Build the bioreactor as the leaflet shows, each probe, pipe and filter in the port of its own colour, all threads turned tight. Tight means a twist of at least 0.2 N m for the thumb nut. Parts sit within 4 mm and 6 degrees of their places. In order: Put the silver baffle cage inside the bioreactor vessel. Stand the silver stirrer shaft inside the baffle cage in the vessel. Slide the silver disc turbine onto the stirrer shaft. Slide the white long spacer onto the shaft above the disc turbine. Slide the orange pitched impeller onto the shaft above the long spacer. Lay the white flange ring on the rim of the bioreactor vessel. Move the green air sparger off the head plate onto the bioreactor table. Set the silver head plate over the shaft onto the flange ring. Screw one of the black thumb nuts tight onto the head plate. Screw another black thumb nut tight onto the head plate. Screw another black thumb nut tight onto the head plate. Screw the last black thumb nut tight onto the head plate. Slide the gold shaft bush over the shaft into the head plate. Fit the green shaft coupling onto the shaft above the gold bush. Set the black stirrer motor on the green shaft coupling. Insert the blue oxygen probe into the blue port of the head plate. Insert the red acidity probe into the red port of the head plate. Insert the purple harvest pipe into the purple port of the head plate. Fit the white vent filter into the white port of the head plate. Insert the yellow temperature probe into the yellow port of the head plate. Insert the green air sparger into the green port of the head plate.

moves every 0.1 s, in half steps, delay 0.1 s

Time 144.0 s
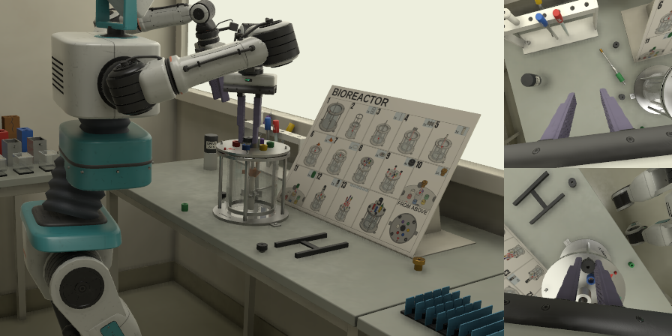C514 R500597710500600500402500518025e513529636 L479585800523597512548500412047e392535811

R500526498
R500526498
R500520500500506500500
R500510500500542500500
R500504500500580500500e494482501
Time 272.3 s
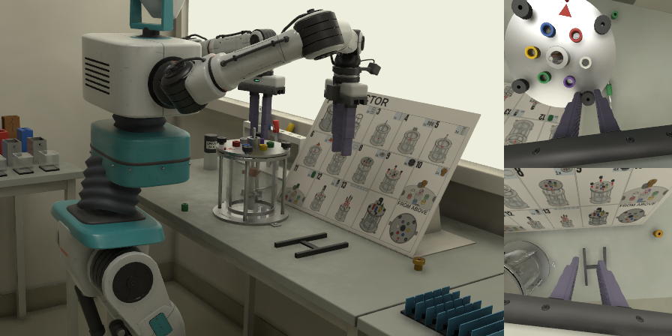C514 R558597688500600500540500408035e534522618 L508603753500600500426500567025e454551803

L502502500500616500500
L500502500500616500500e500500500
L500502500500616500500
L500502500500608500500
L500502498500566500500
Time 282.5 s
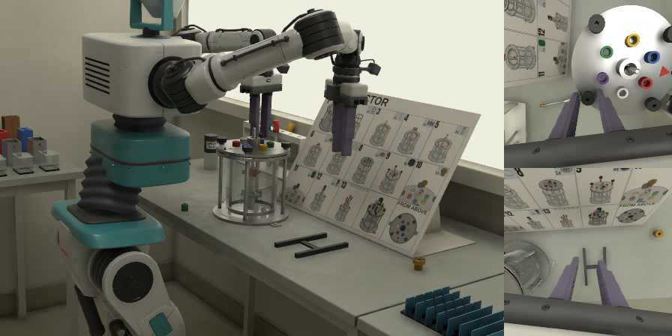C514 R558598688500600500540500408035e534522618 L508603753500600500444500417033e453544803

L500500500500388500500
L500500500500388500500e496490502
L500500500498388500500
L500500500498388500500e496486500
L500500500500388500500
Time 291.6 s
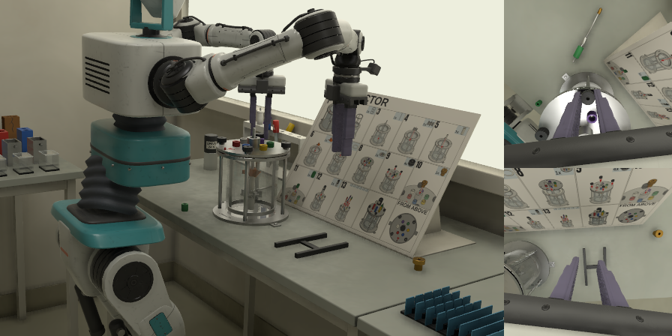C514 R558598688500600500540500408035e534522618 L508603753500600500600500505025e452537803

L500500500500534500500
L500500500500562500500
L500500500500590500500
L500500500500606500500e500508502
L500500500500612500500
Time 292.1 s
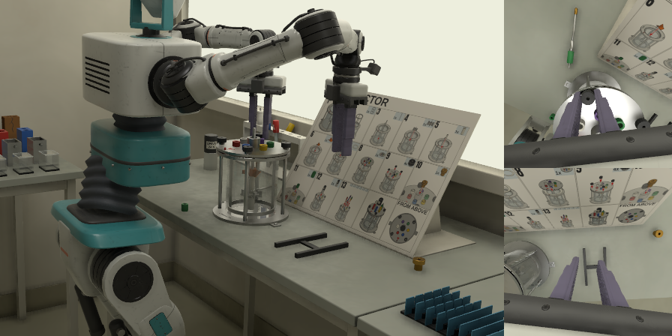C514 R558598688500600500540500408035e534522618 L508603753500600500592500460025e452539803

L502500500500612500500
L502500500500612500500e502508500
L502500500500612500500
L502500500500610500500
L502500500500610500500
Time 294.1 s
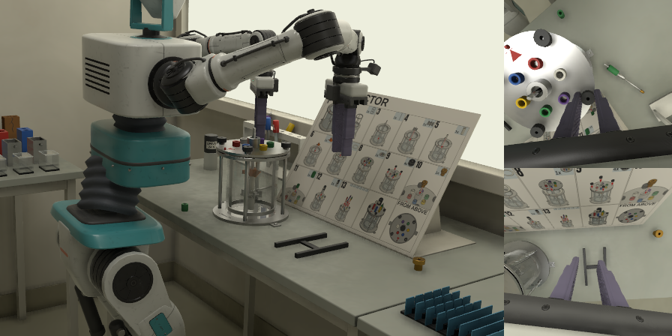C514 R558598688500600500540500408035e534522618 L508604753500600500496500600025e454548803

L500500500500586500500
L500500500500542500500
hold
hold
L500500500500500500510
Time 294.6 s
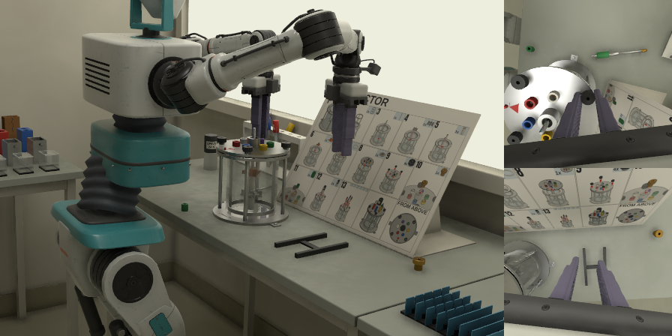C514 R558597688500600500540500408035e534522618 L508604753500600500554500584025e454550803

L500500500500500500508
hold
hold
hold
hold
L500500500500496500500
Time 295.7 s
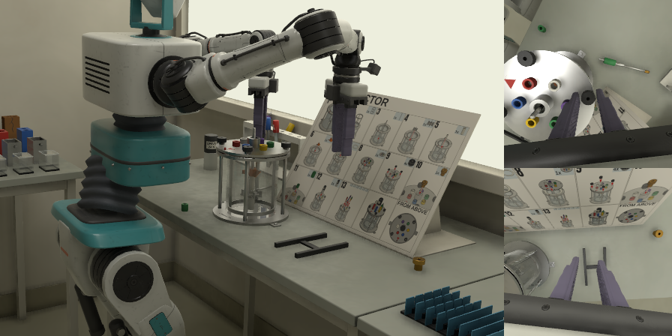C514 R558598688500600500540500408035e534522618 L508604753500600500511500599033e454549803

L500500502500388500500
L500500500500388500500
L500500500500388500500
L500500500500390500500e500490500
L500500500500390500500
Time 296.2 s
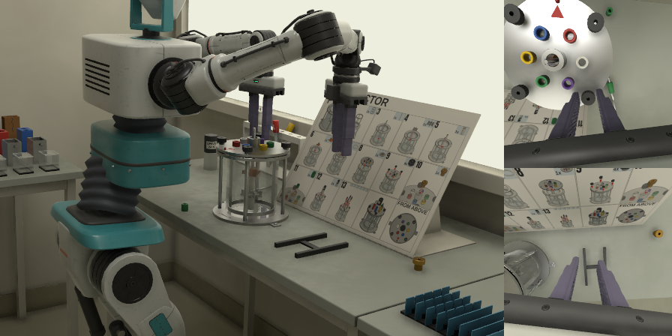C514 R558597688500600500540500408035e534523618 L508604753500600500418500558033e454548803

L498500500500388500500
L498502500500388502500e498490500
L500500500500388500500
L502498500500388500500
L500498500500388500500
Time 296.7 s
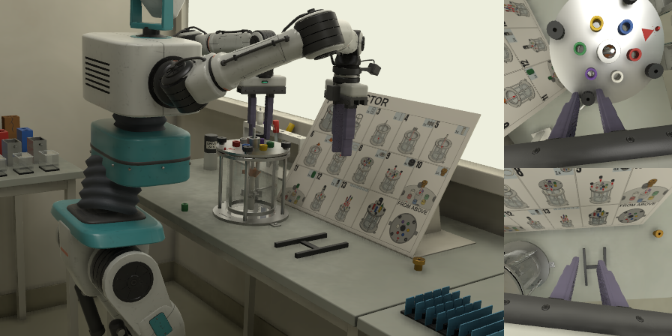C514 R558598688500600500540500408035e534522618 L508604753500600500410500456033e453545804

L500500500500388500500e498490500
L500500500500390500500
L500500500500388500500e498490500
L500500500500388500500
L500500500500388500500e496484500
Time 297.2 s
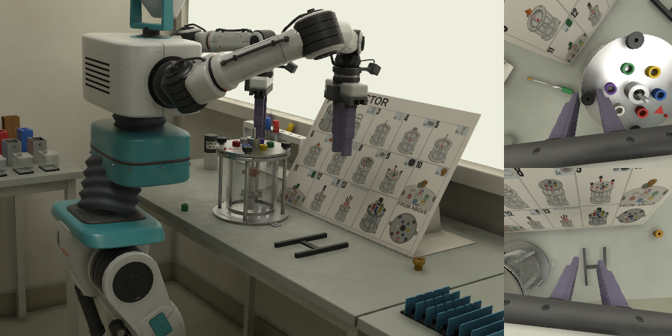C514 R558597688500600500540500408035e534522618 L508604753500600500495500400033e453543803

L500500500498388500500
L500500500498388500500
L500500500500390500500
L500500500500390500500e498484498
L500500500500388500500
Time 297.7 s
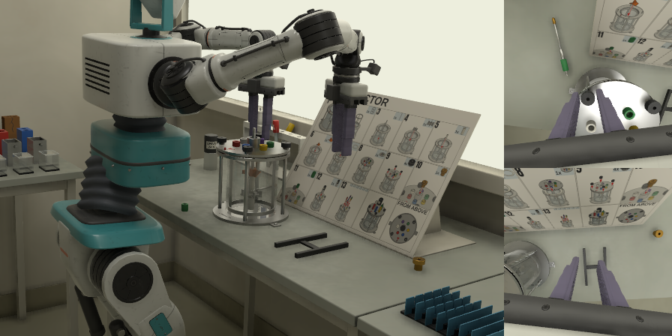C514 R558597689500600500540500408035e534522618 L508604753500600500585500447033e452540803

L500500500500396500500
L500500500500436500500
L500500500500478500500
hold
hold
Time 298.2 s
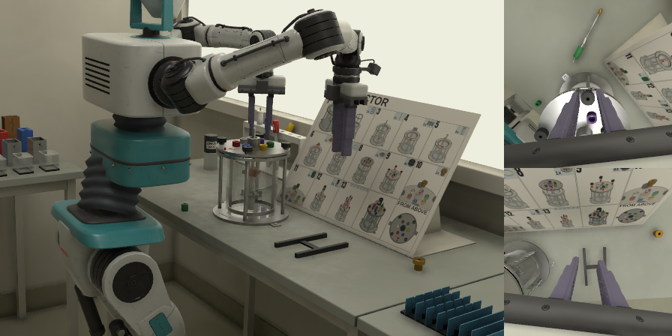C514 R558598688500600500540500408035e534522618 L508604753500600500600500505033e452537803

L500500500500500500467
hold
hold
hold
L500500500498506500500
L500500500498534500500
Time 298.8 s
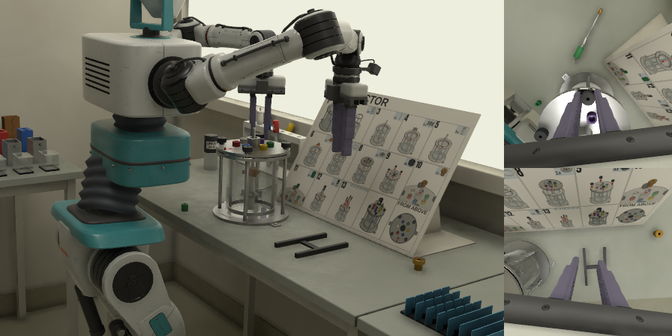C514 R558598688500600500540500408035e534522618 L508604753500600500600500505025e452537803

L500500500500566500500
L500500500500592500500e502506500
L500500500500608500500
L500500500500614500500
L500500500500616500500e502510500
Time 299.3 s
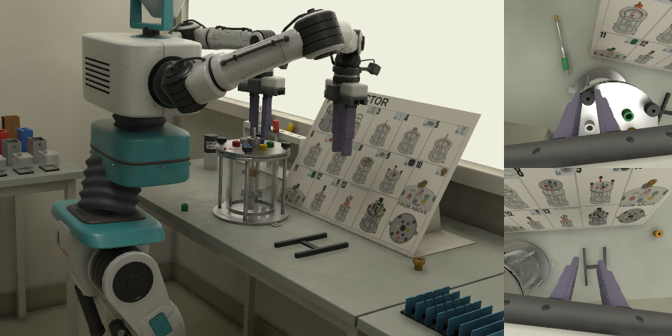C514 R558597688500600500540500408035e534522618 L508604753500600500575500434025e452540803

L500500500500616500500
L500500500500616500500
L500500500500616500500e502508500
L500500500500616500500
L500500500500616500500
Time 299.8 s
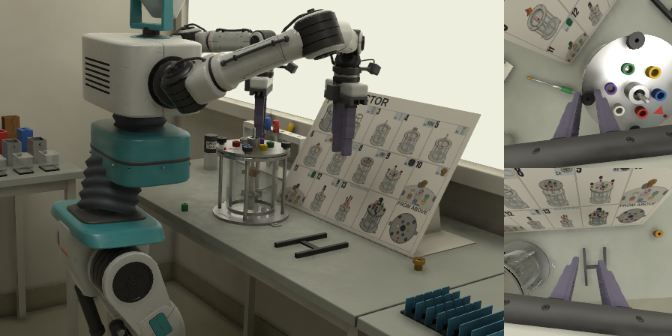C514 R558597688500600500540500408035e534522618 L508604753500600500474500403025e453543803

L500498500500616500500
L500498500500616500500e500502500
L500498500500616500500
L500498500500616500500
L500498500500618500500
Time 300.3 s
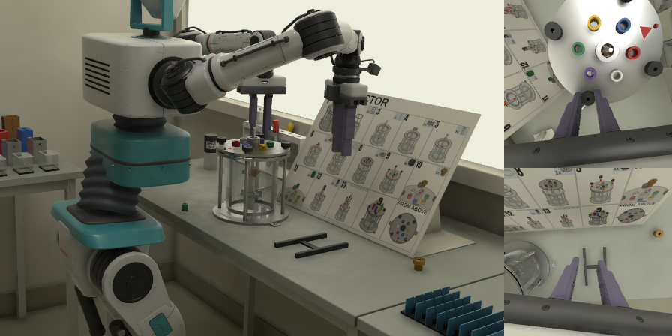C514 R558598688500600500540500408035e534522618 L508604753500600500402500480025e453545803

L500498500500616500500e502502498
L500498500500616500500
L500498500500618500500
L500500498500618500500
L500500500500618500500e502500498
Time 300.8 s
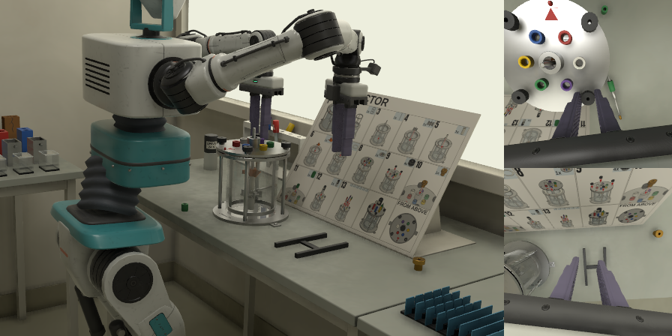C514 R558597688500600500540500408035e534522618 L508604753500600500438500578026e453548804

L500500500500618502500
L500500500500618500500
L500500500500610500500
L500500500500570500500
hold
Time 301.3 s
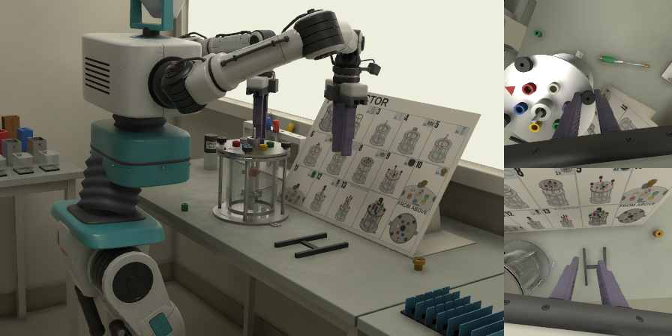C514 R558598688500600500540500408035e534522618 L508604753500600500536500593026e454549804

hold
hold
L500500500500520500500
L500500500500534500500
L500500500500524500500
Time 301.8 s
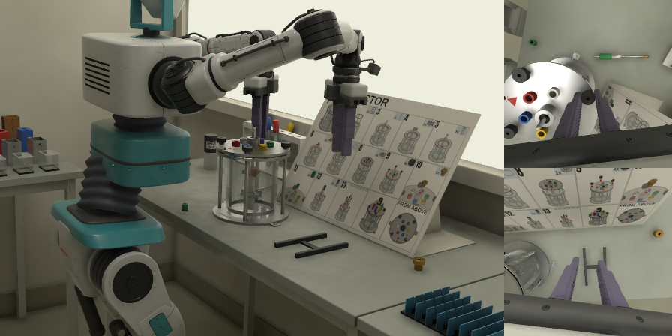C514 R558598688500600500540500408035e534522618 L508604753500600500548500588025e454550803

hold
hold
R500500500500500500517 L498500500500502500510
hold
hold
hold
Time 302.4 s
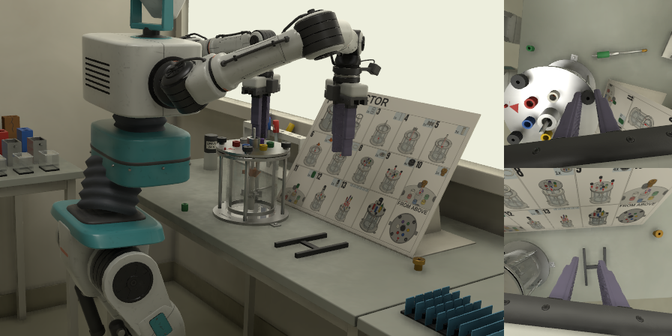C514 R558598688500600500540500408047e534522618 L508604753500600500554500584028e454550803

R502502498 L500496502
R514514485 L502478502e500480498
R526528469 L499458506500496500500
R539540452e506542466 L487456531502474500500
R550548443 L471466563502450500500
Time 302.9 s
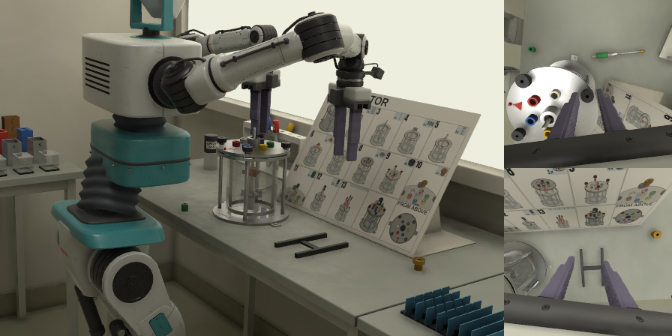C514 R561601685500600500540500408052e534524615 L508599754500600500553500585035e453547803

R553554439 L461478584500438500500
R553554439 L458486592500432500500e421478544
R553552439e499544474 L458490592500430500500e420474538
R553552437 L460494592500430500500e424492532
R553554437 L458498592500430502500e431506527
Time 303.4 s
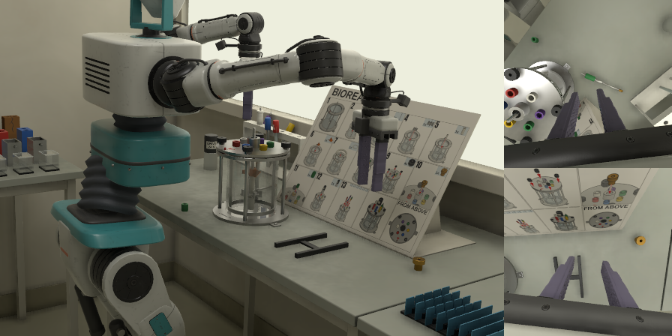C514 R575615669500600500540500408052e534537606 L498593776501600500497500600035e435542814

R553554439 L458500594500430502500e433504521
R553554437 L460506594500430500500e434506517
R555552438 L460510592500430500500e436506513
R553552439 L458514590502430502500
R550550443 L460518588502432502500
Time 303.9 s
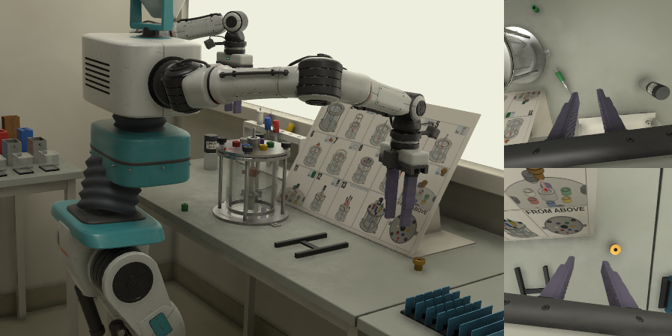C514 R590630651500600500540500408052e534544604 L486594801500600499435501576035e415544820

R544544450 L468518573500444500500
R534532463 L476514554502458500500
R518516480 L487506529502478500500
hold
hold
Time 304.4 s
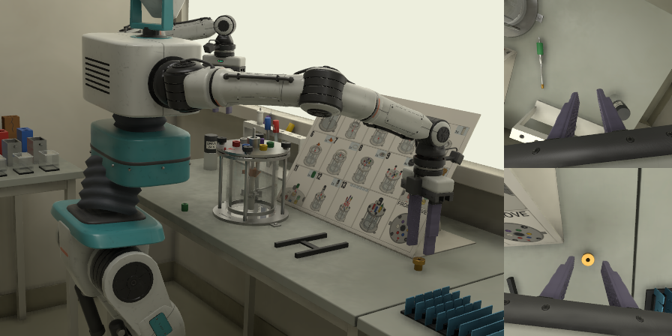C514 R600640639500600500540500408052e537549607 L479597819500600500408500539035e405546821

hold
R500516502 L500500500500500500500
R500530504
R500534502
R500530500
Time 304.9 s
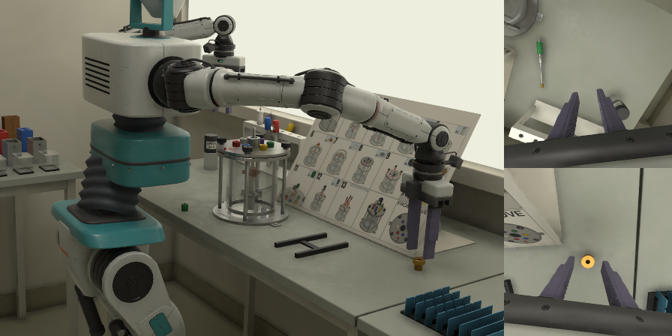C514 R600643640500600500540500408052e537550608 L479597819500600500408500539035e405546821

R498518500
hold
hold
R500500500500500500460
R500500500500500500460
R500500500500500500460
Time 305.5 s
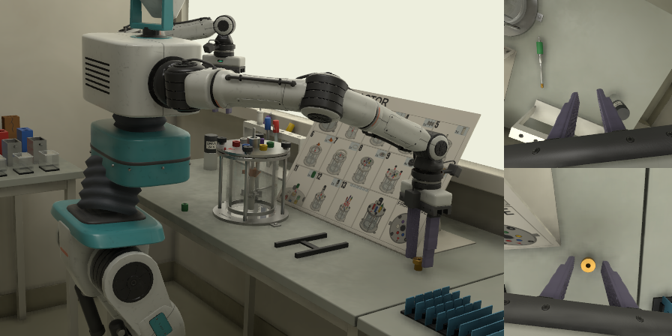C514 R600647640500600500540500408052e537552608 L479597819500600500408500539035e405546821

hold
R500500500500500500469
hold
R500496502
R500478502
R495458506
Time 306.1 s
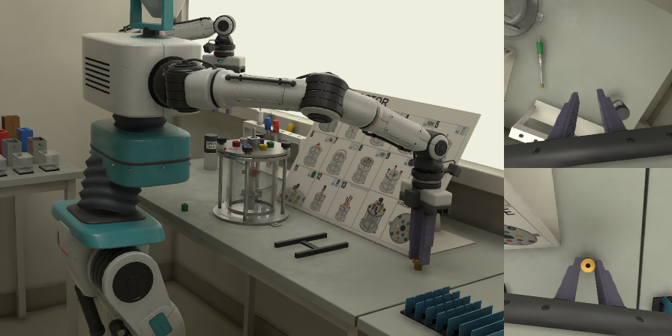C514 R600647640500600500540500408027e537552608 L479597819500600500408500539035e405546821

R471450527 L500500500
R444452548
R431454561
R429454565e491474489
R427454564e494476495
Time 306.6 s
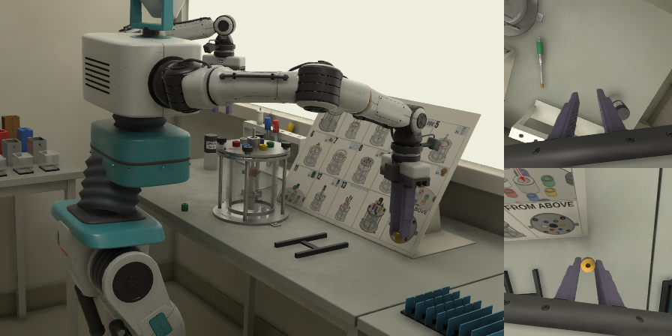C514 R588634651501600500540499408027e534546603 L479597819500600500408500539035e405546821

R427456564e498478502
R427456564
R426456566
R428456567
R428456567
